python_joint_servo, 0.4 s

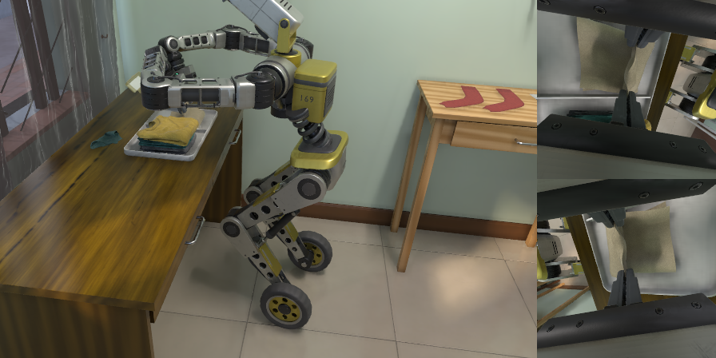R joints 92 10 -88 76 113 -98 -35, 405 14 827, -37 6 -93, 91 24 -35, 2. L joints 91 37 -86 99 113 -93 -15, 385 98 827, -32 -19 -93, -93 -15 35, 3. Torso joints 241. Base. Camera -402 1469 1484, 27 -82 -51, -94 -34 5
right.servo_j([1.608, 0.172, -1.538, 1.322, 1.974, -1.708, -0.619])
right.gripper.move(0.002)
left.servo_j([1.583, 0.637, -1.502, 1.728, 1.972, -1.616, -0.267])
left.gripper.move(0.003)
torso.move(0.241)
base.move(0.000, 0.000, 0.000)

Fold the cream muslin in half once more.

right.servo_j([1.568, 0.123, -1.554, 1.204, 1.964, -1.729, -0.694])
left.servo_j([1.536, 0.614, -1.516, 1.643, 1.967, -1.625, -0.339])
left.gripper.move(0.002)
